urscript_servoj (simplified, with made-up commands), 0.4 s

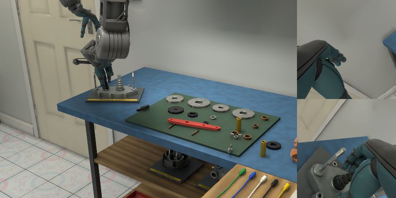R joints -12 10 -72 90 -43 -45 42, 161 130 864, 16 -2 -99, 68 73 9, 49, tips 15 15 124, 24 79 125, 7 79 125, -10 40 66. L joints -9 104 -56 120 -26 -29 130, 299 491 1012, 1 0 -100, -99 -17 -1, 96, tips 15 12 123, 21 -106 124, 4 -106 125, -13 -107 122. Torso joints 603. Base. Camera -648 -1366 1473, 53 76 -38, 81 -59 -5
right: servoj([-0.2154, 0.1726, -1.2502, 1.5734, -0.7493, -0.7899, 0.7339])
right: rq_move(124)
right: set_thumb([0.015, 0.015, 0.124])
right: set_index([0.024, 0.079, 0.125])
right: set_middle([0.007, 0.079, 0.125])
right: set_ring([-0.010, 0.040, 0.066])
left: servoj([-0.1649, 1.8102, -0.9814, 2.0969, -0.4564, -0.5101, 2.2705])
left: rq_move(0)
left: set_thumb([0.015, 0.012, 0.123])
left: set_index([0.021, -0.106, 0.124])
left: set_middle([0.004, -0.106, 0.125])
left: set_ring([-0.013, -0.107, 0.122])
set_torso([0.603])
set_base([0.000, 0.000, 0.0000])

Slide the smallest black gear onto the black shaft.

right: servoj([-0.2380, 0.2042, -1.2571, 1.7420, -0.6907, -0.8954, 0.6279])
right: set_index([0.024, 0.080, 0.125])
right: set_middle([0.007, 0.080, 0.125])
right: set_ring([-0.010, 0.041, 0.066])
set_base([0.000, 0.000, 0.0002])
